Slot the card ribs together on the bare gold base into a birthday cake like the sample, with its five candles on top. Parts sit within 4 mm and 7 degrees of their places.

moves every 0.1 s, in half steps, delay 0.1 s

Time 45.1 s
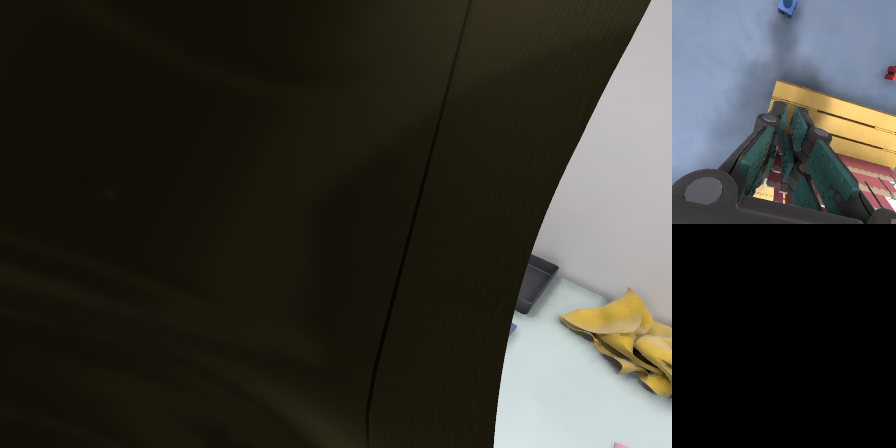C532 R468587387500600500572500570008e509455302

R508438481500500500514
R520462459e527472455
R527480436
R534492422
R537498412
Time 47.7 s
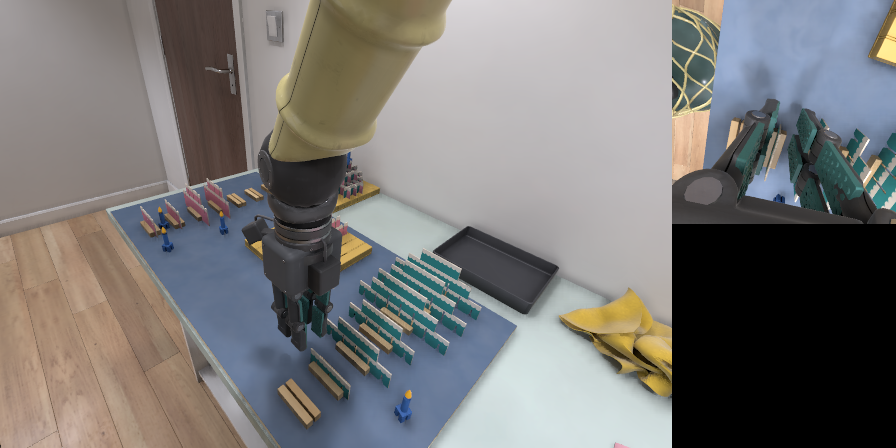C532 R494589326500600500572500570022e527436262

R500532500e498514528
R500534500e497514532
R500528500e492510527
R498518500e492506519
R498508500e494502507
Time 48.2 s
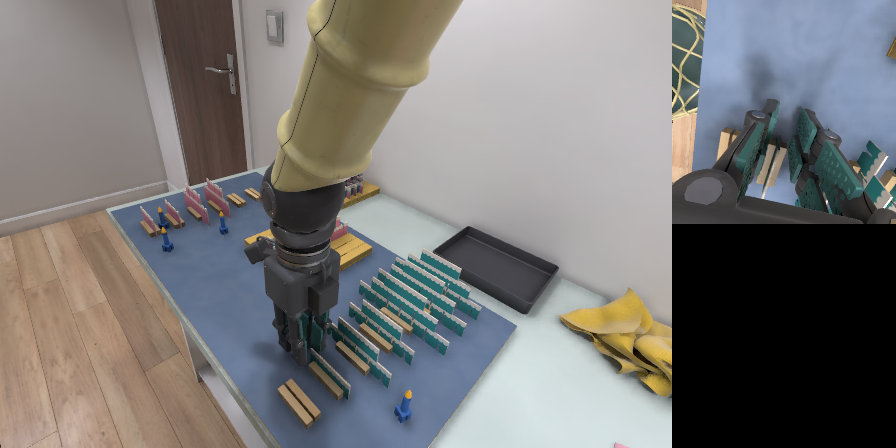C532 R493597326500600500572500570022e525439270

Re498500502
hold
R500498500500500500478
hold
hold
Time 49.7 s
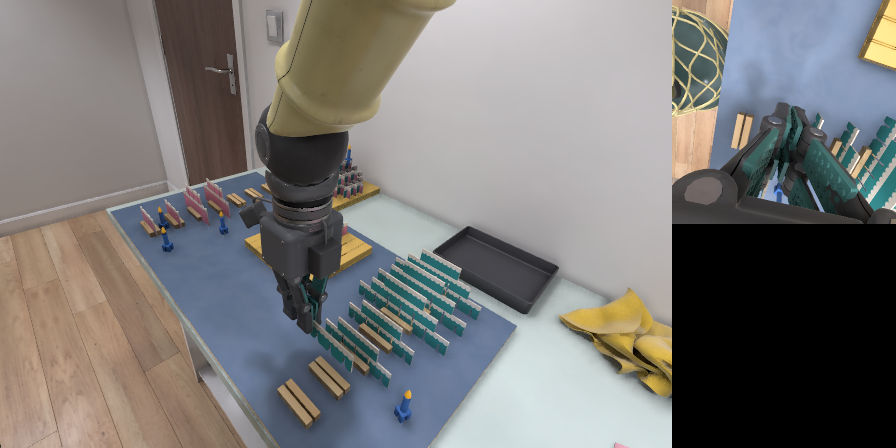C532 R493582326500600500572500570001e530434255

R500500500
hold
hold
hold
R498486516
R498470534
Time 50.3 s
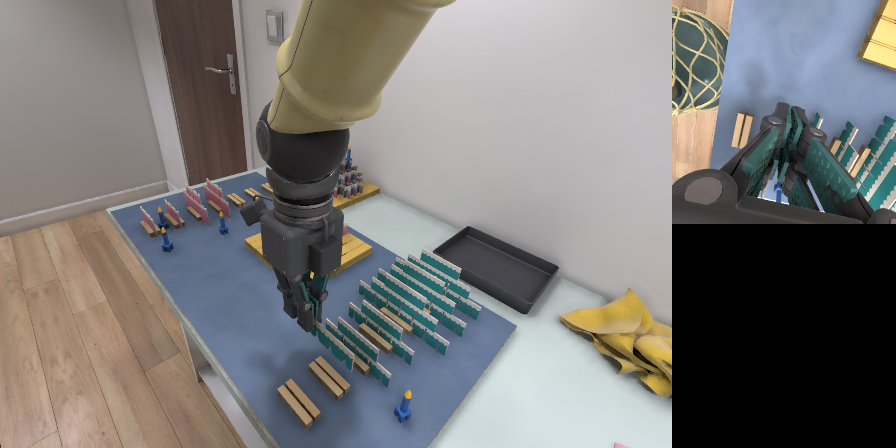C532 R494582326500600500572500570001e530434255

R502452556
R501442576
R501450593e507516530
R501466603e503522550
R502484607e495526565
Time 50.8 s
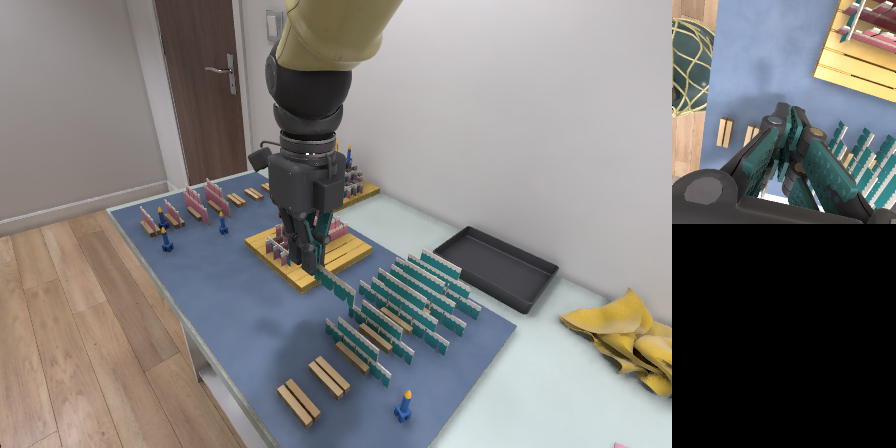C532 R494569343500600500572500570001e531436258

R503496605
R503502605
R500502607
R500502607
R500502609
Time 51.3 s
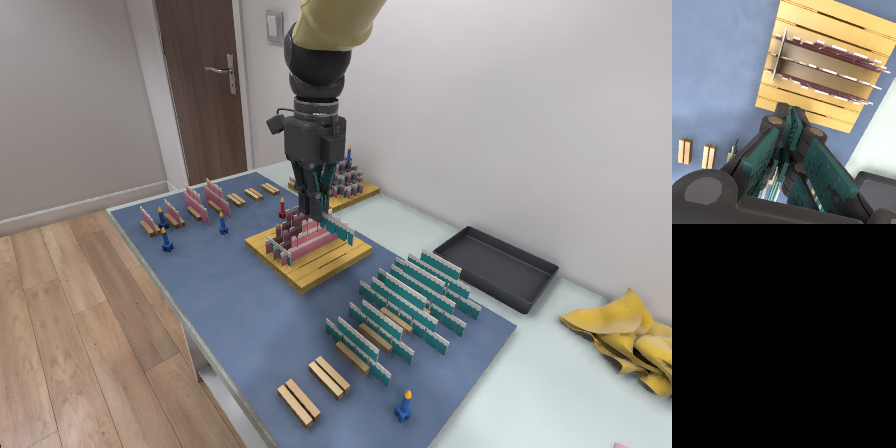C532 R494567372500600499572501570001e528445278

R500502607e486546571
R501504605
R502510601
R501520595
R500540570
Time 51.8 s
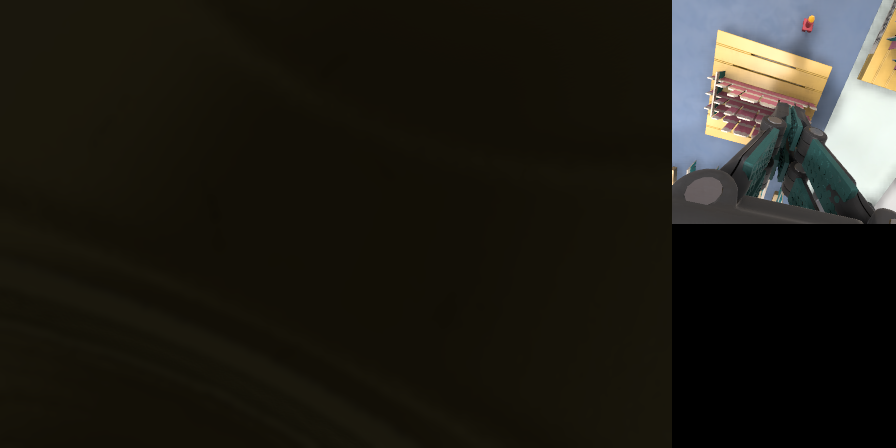C532 R494568402500600499572501570001e523458298

R500558543
R502554519
R501538504
R498518498
R498506498
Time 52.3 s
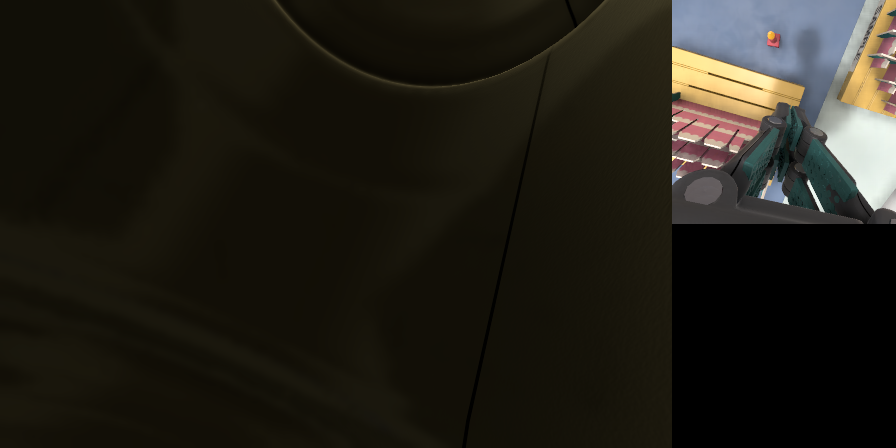C532 R494580413500600500572500570001e520468309

hold
hold
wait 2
R502498498
R505498497
hold
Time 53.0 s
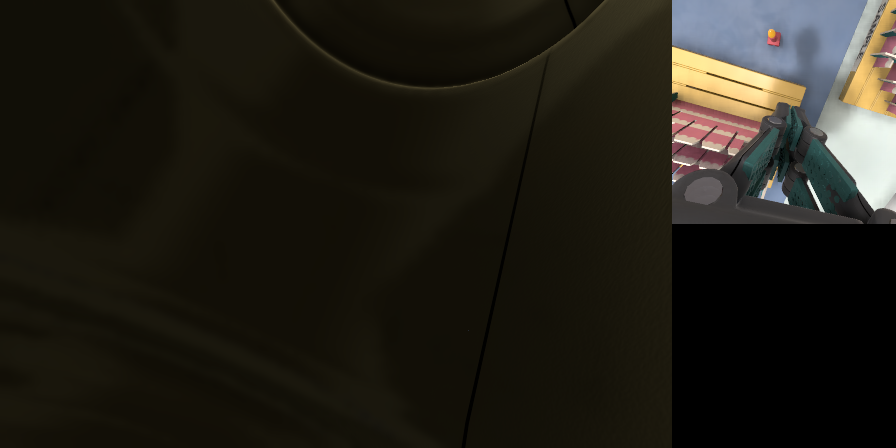C532 R495580412500600500572500570001e520468309

R498500500
hold
hold
R500512500
R500528502e506516510
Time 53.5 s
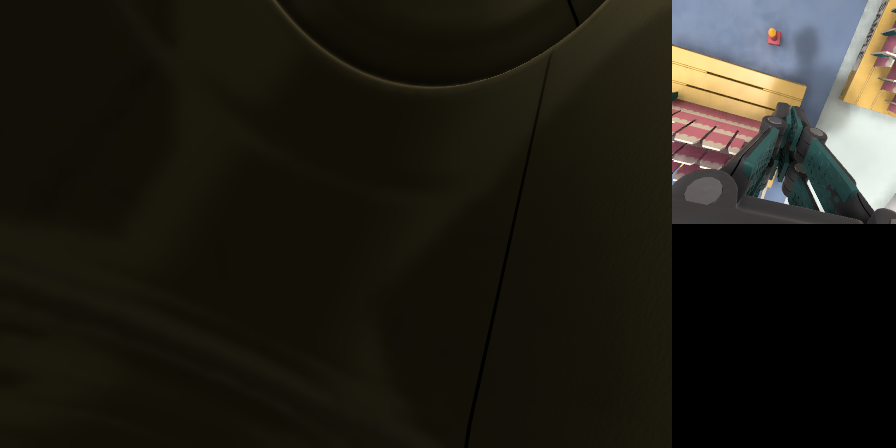C532 R495580412500600500572500570001e520468309

R498536502
R500534500
R500532500
R498532500
R498524500
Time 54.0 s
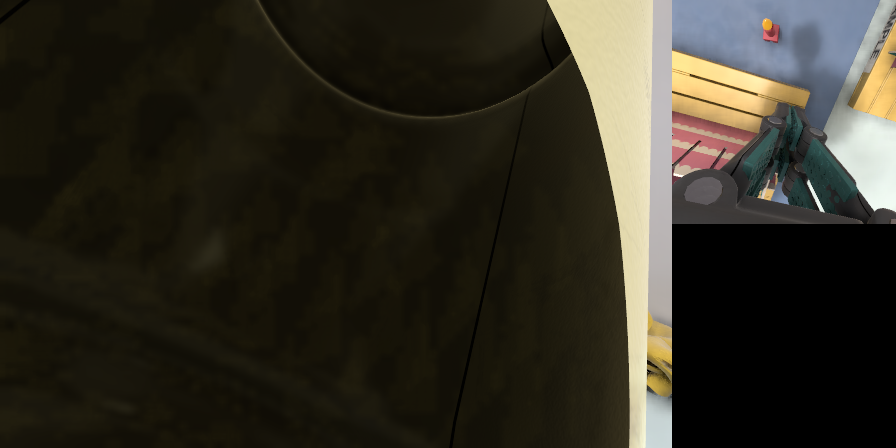C532 R495590413500600500572500570001e520472312

R498512500
hold
R500502500
R500502500
hold
R500502500500500500514
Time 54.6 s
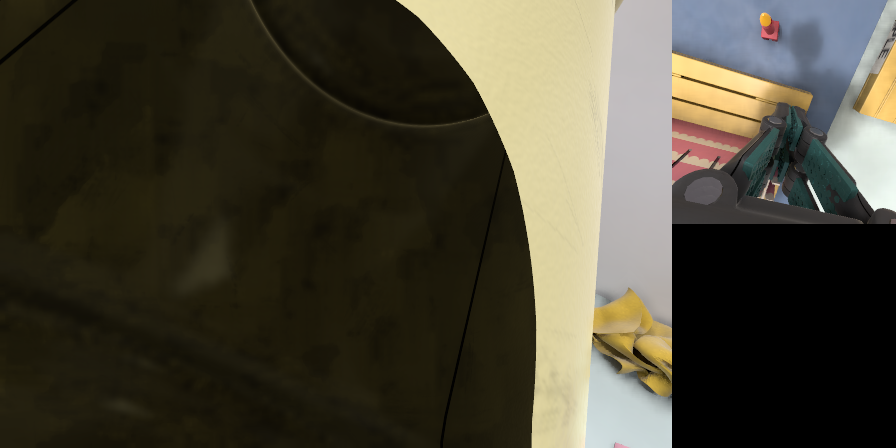C532 R494592413500600500572500570001e520474313

R500502500500500500503
hold
hold
hold
hold
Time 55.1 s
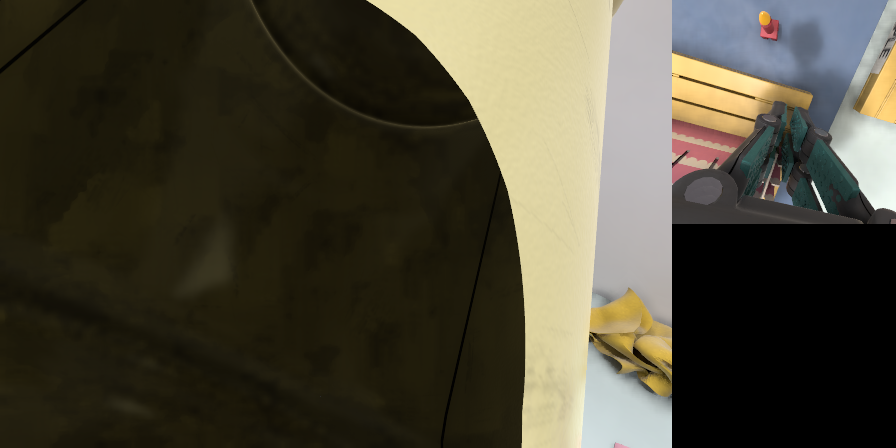C532 R495593413500600500572500570008e520474313

hold
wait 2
R500486500
R498470500
R496448501
R491436502500500500514
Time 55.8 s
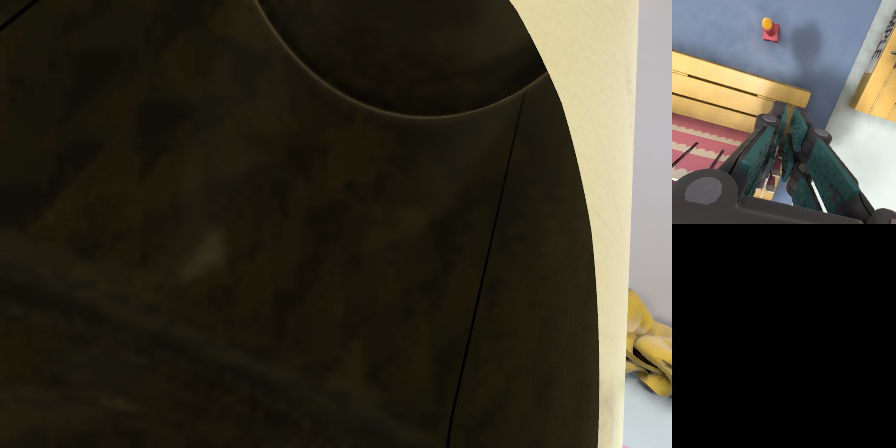C532 R494588413500600500572500570008e520472312

R474444506
R452460512e477490503
R426480518
R411494521
R404500523
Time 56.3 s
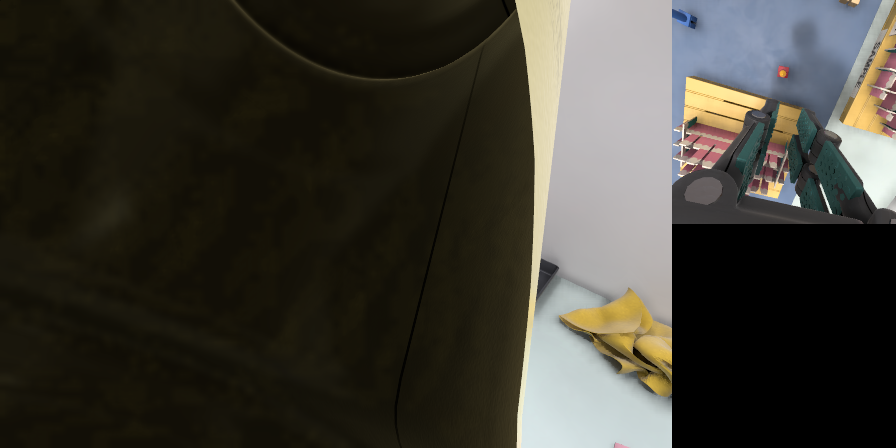C532 R479577416500600500572500570022e511468313

R402500523
R402500525
R402500525e440518527
R400500524e440522527
R401500522
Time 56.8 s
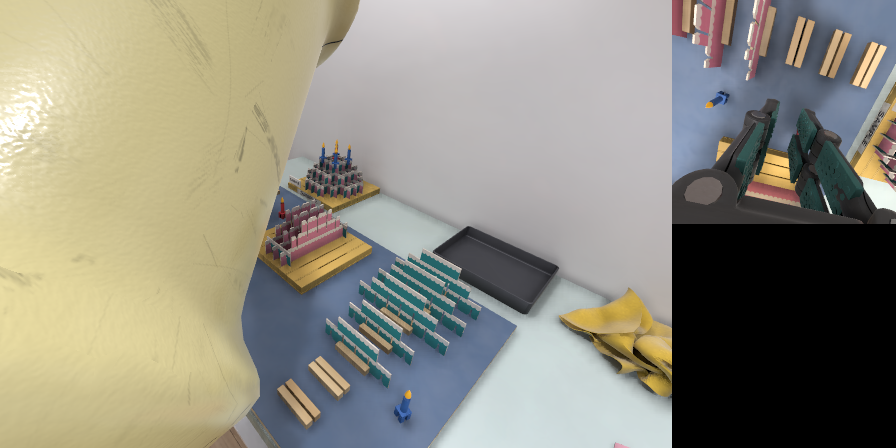C532 R452577423500600499572500570022e493472321

R404500523
R413500521
R437500514
R463498508
R485498503
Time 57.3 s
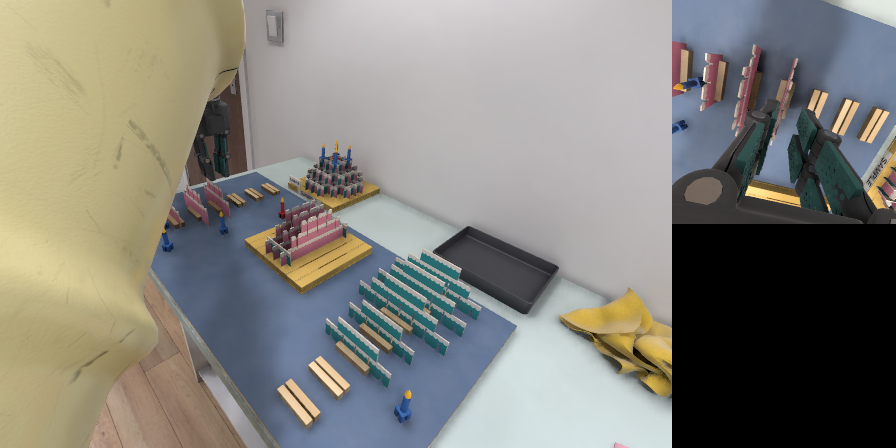C532 R432577427501600499572500570022e479477325

R496500501
hold
hold
R500512500
R500524500
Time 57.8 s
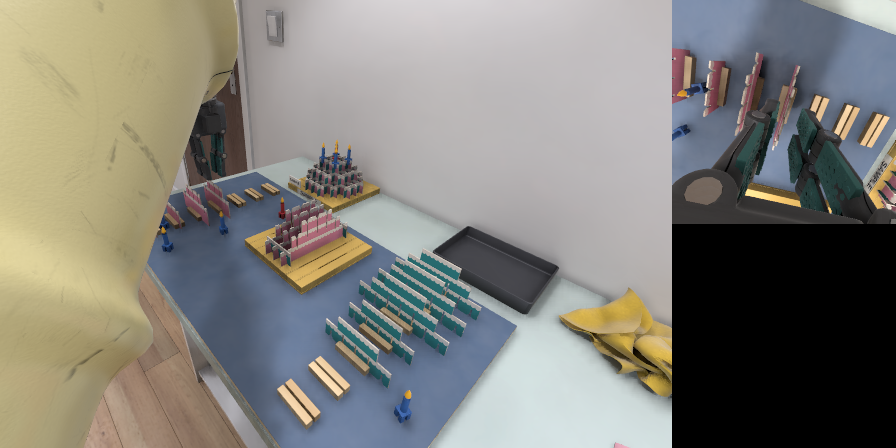C532 R431577428500600500572500570022e478478325

R502534500
R502536500
R500528498
R500518498
hold
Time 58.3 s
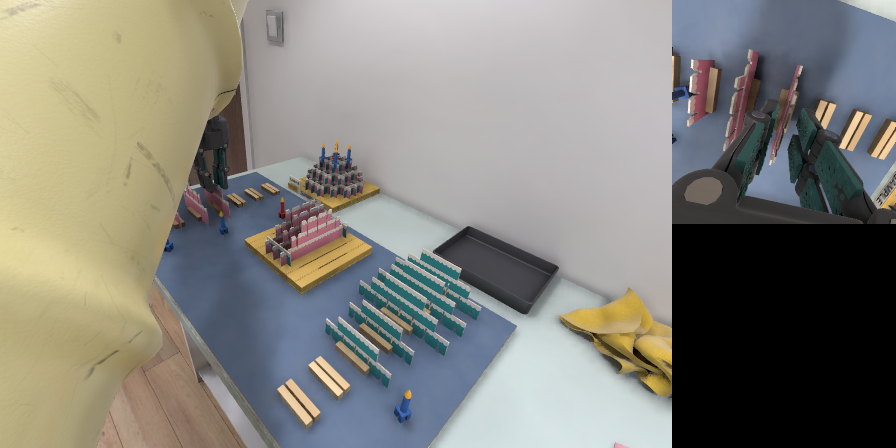C532 R431586428500600500572500570022e478481327

hold
R498500500500500500478
hold
R498500500
hold
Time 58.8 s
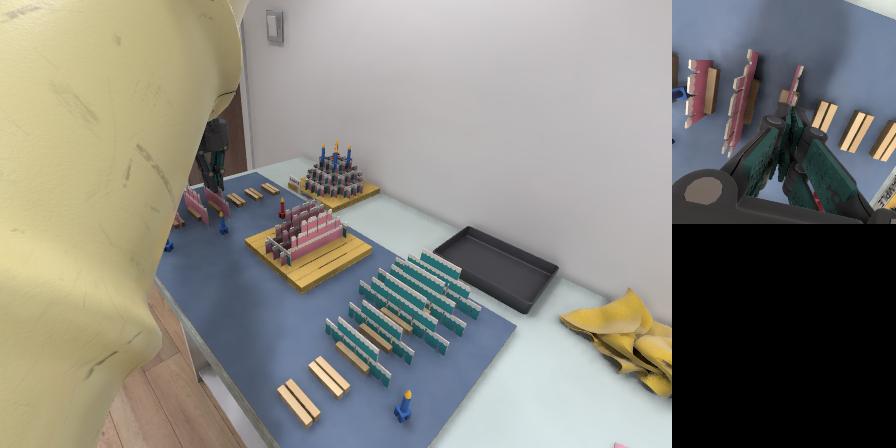C532 R431586428500600500572500570001e478481327

R498496500
R500486500
R500468500
R500438500e507478485
R500414500e508470481
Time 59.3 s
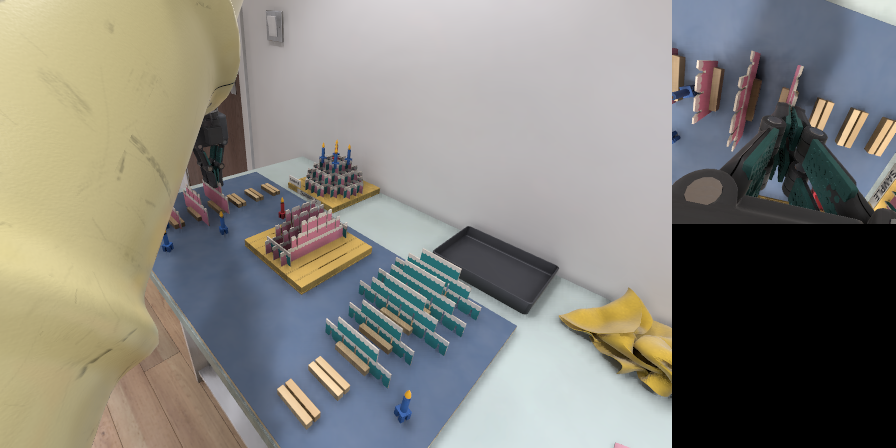C532 R431582428500600500572500570001e477480327

R500426500
R500454500
R500484500
R500496500
hold
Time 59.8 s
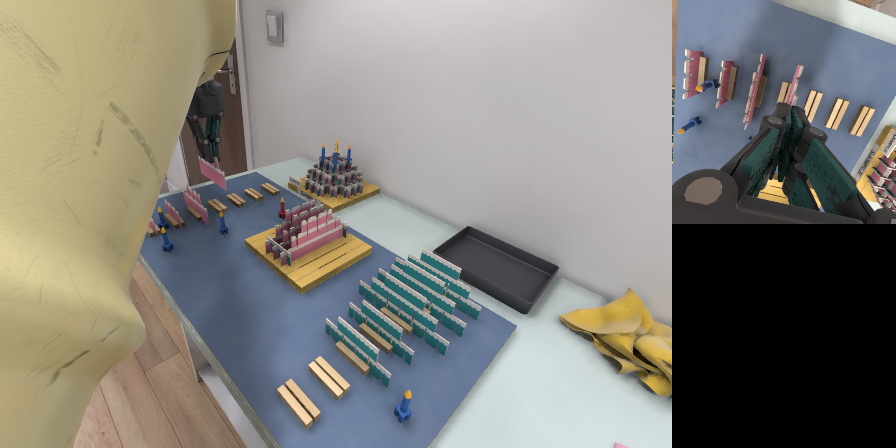C532 R431568427500600500572500570001e479474323

hold
R505500497500504500500
R512500492500510500500
R522500486500520500500
R531498480502528500500
R538498478502534500500
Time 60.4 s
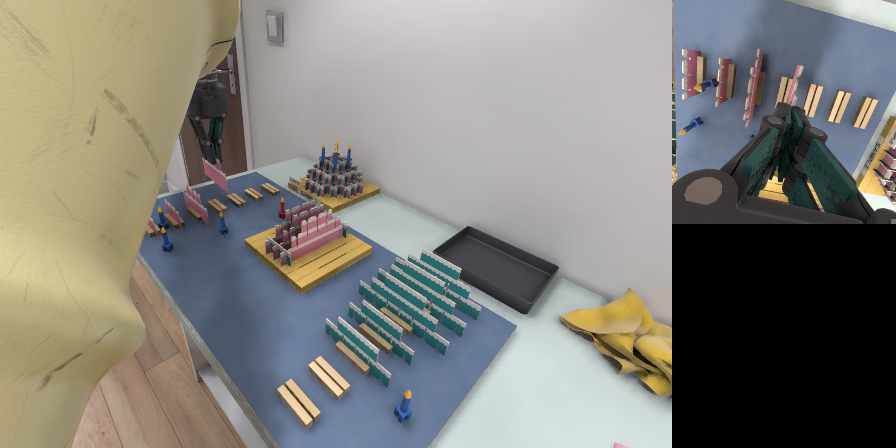C532 R434568426500600500577500563001e480472322

R540498476500536500500
R540498478500536500500
R540500476500536500500
R538498476500534500500
R538498476500534500500
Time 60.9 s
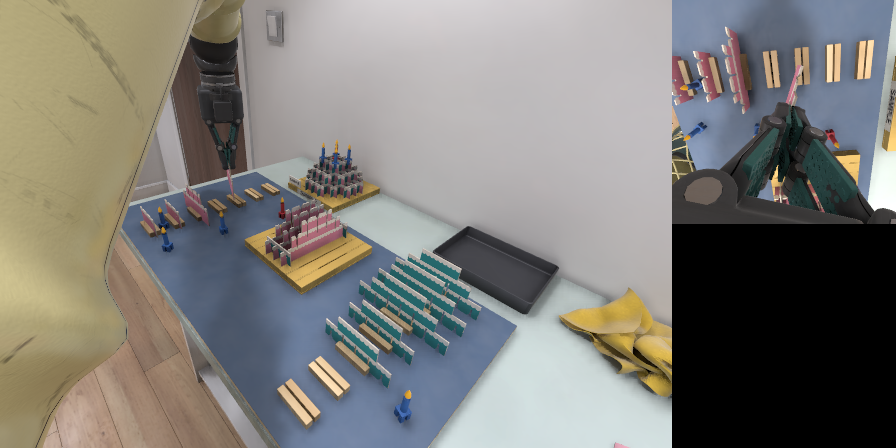C532 R445568420500600501594500534001e483464315

R540498478500536500500
R542500477500536500500e511478478
R540500476500536498500e509478479
R538500476500536498500e503478478
R538498478500536500500e499476479
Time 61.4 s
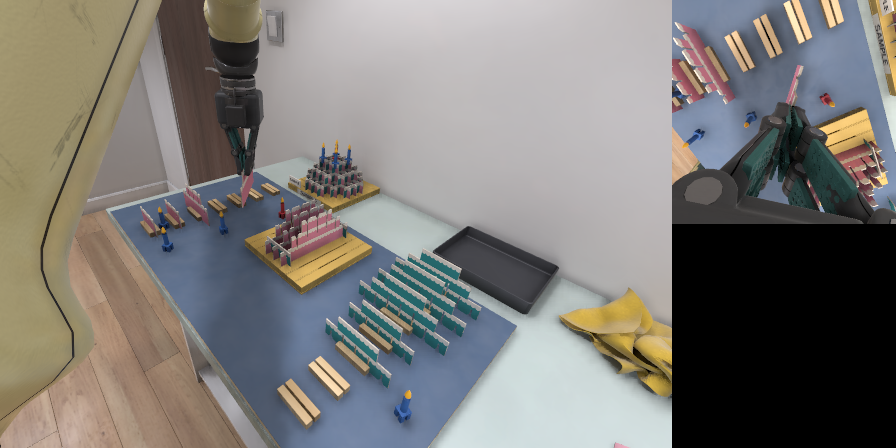C532 R456568413500600502600500501001e486457309

R538498476500536500500e499478479
R540498476500534498500
R540500476500534498500
R538500476500536500500
R540498476500536500500
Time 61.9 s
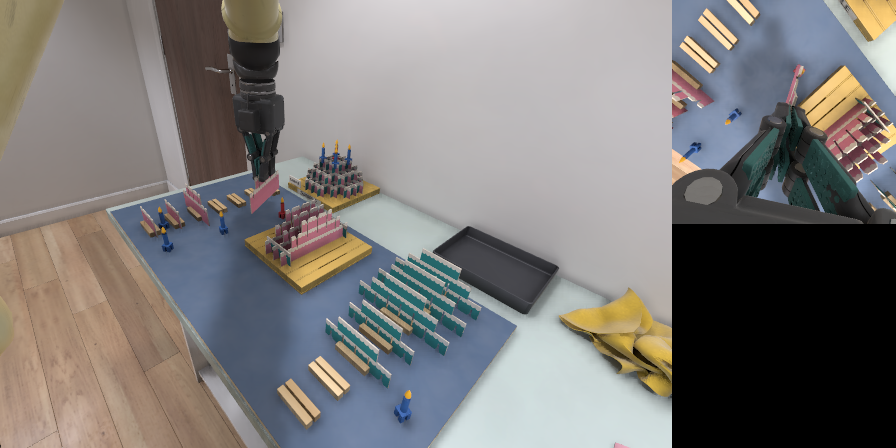C532 R467568407501600503594500467001e486451303

R540504476500536498500
R538514478500534498500
R536532477500534498500
R535548479500530500500
R526546485500522500500
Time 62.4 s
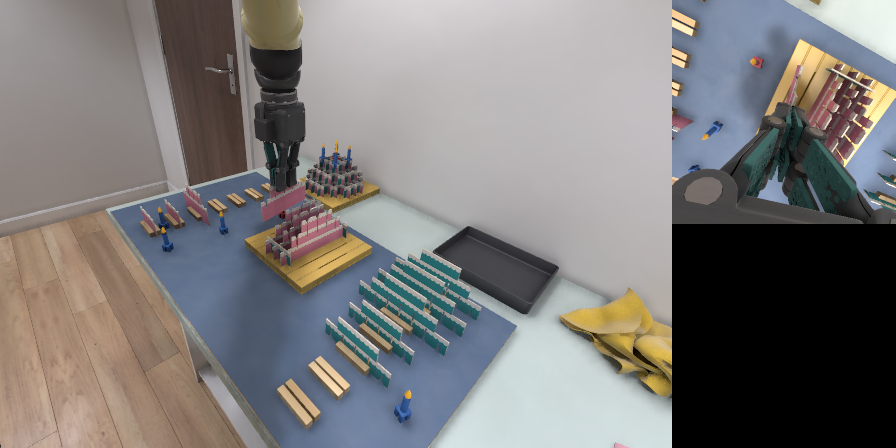C532 R478571401502600503578500437001e483447300

R517532489500514498500
R505514495500508498500
R500502498
hold
hold
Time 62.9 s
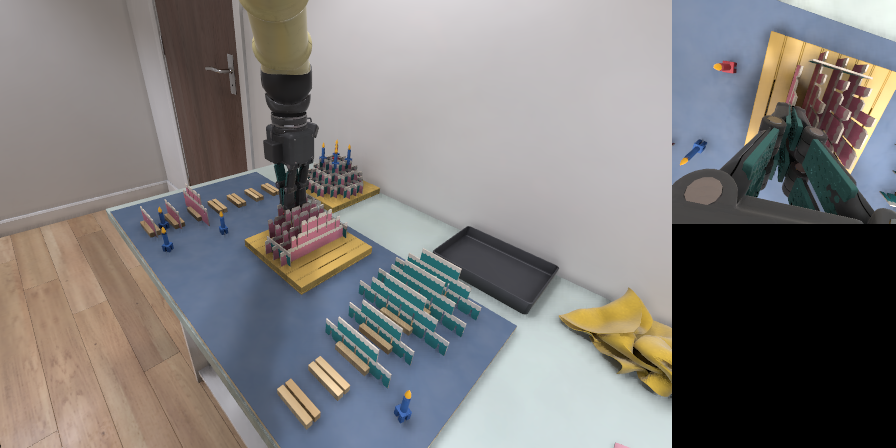C532 R482579398503600503569500428001e482449302

R498506498500498500500
R498512498
R500512498
R500508498
R497506497
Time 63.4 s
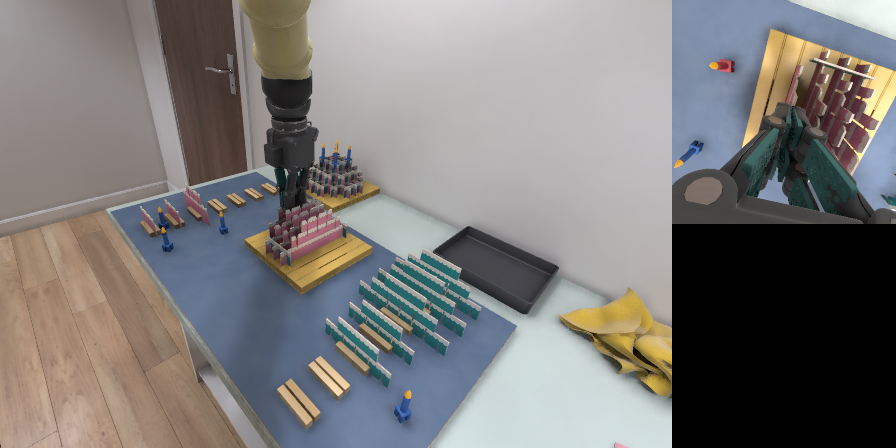C532 R482581398503600503570500428001e483449302

R497504497
R500508500498500502500
R502512500495500505500
R503514503
R502512502497500503500
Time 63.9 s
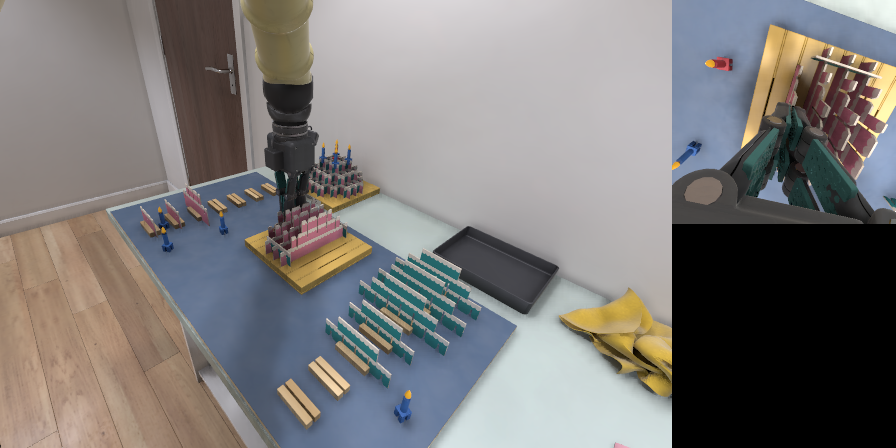C532 R482583398501600501570500428001e484451304

R500508500
R500504500
R500502500
hold
hold
R500500500500500500514
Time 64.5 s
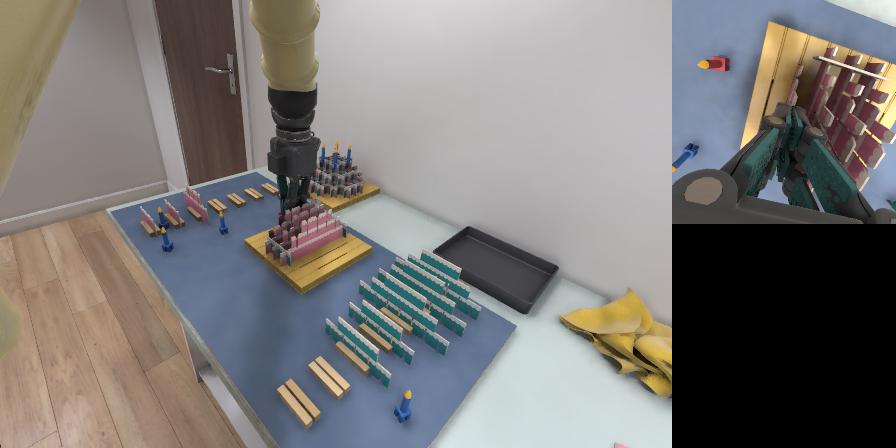C532 R482585398500600500570500428001e486453305

R500500500500500500503
hold
hold
hold
hold
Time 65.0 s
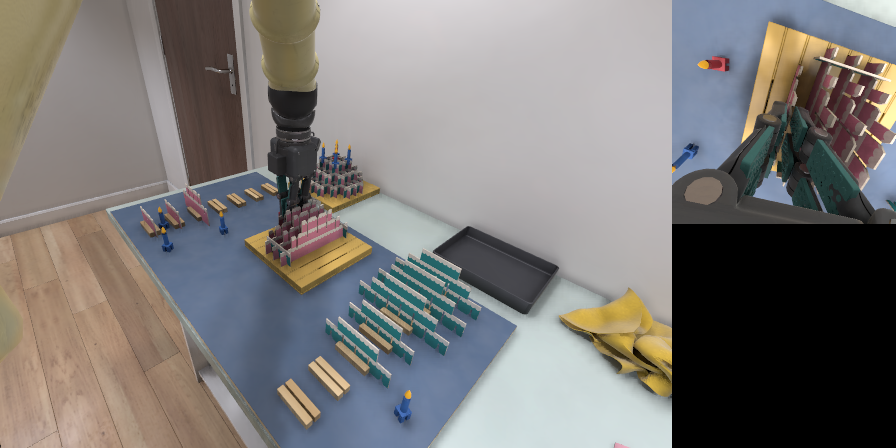C532 R482585398500600500570500428008e486453305

hold
R500498500
R500486500
R498472500
R494450501500496500500
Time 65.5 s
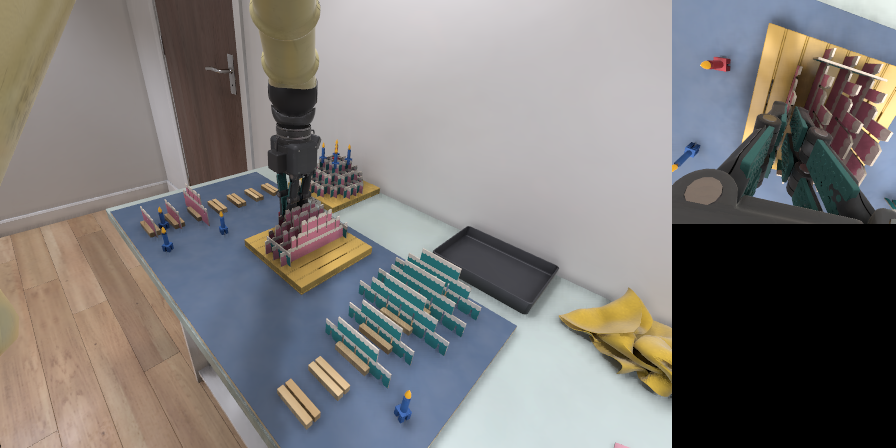C532 R482583398500600500570500428008e486451304

R487434505500490500514e504476474
R475438509500480500500e504482481
R462456512500472500500e500492492
R455478516500468500500e499504504
R451494517500464500500
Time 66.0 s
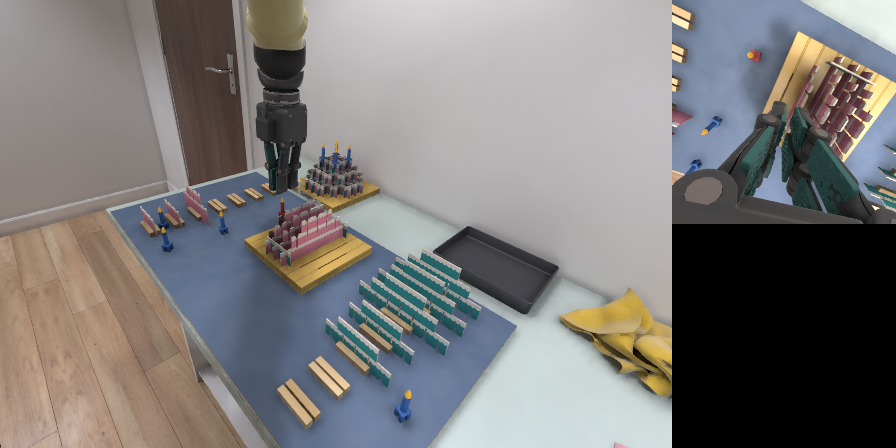C532 R476569401500600500581500442008e486447300

R453502516500464500500
R455500516500466500500
R451500516500464500500
R449500515500464502500
R451500516500464502500
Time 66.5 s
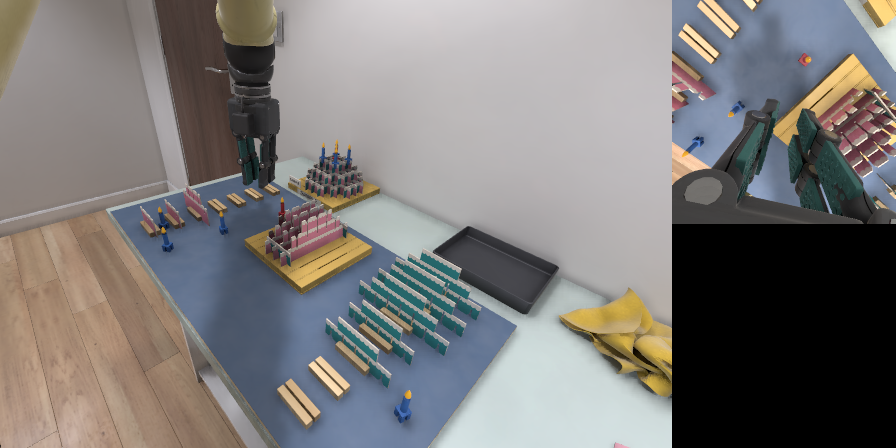C532 R463569405500600500596500473022e485451303

R451500516502464500500
R451500516502464500500
R451500516500466500500
R453500518500466500500
R453500518500464502500
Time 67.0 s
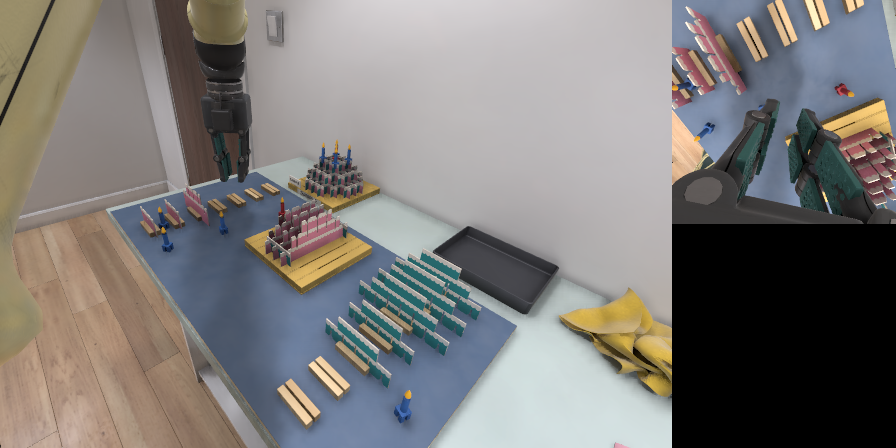C532 R449569409501600500600499506022e483455308

R451500516500464502500e501522521
R451500516500464500500e497522520
R451500516502464500500
R451500516502466500500
R451502516500466500500
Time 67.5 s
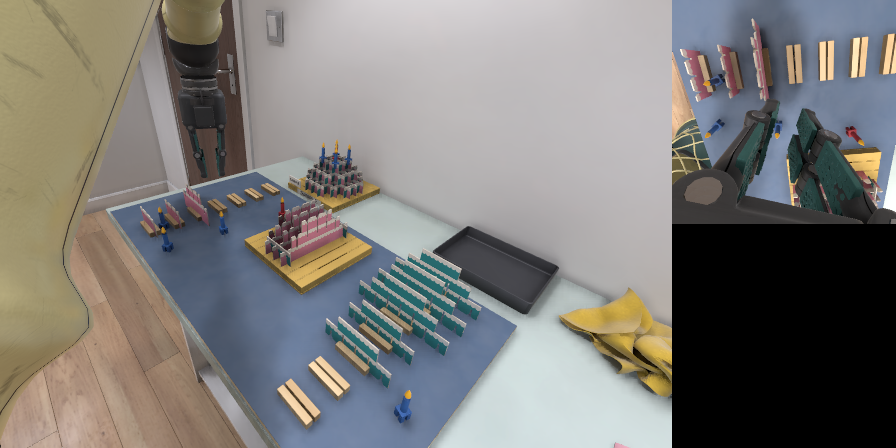C532 R436569414500600500592500540022e481461314

R453506516500464502500
R455520516500466502500
R458534513502470500500
R467536509502476500500
R480526506500486500500
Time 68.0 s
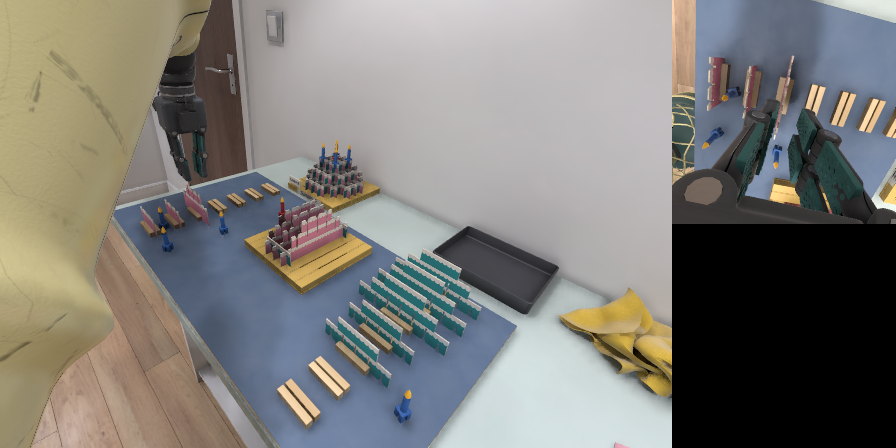C532 R423576418500600500574500568022e476471321

R493514503500494500500
hold
hold
hold
R500510500
R500522500
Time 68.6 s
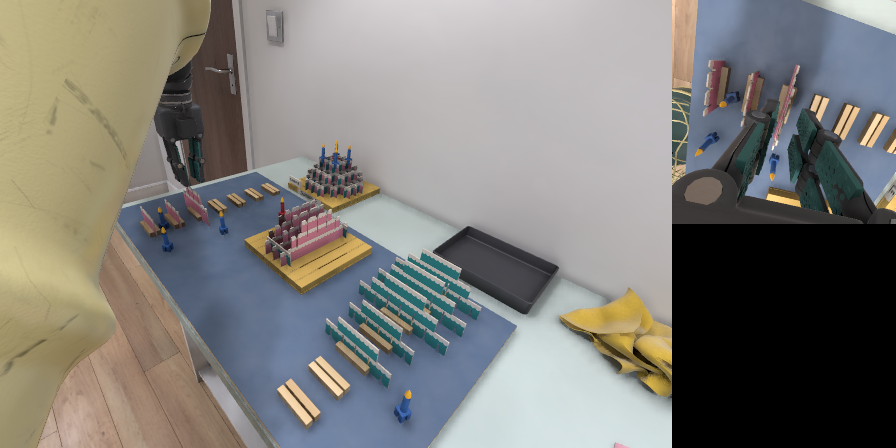C532 R422577418500600500572500570022e475472322

R498532500
R500534500
R500528498
R502520498
R500510500
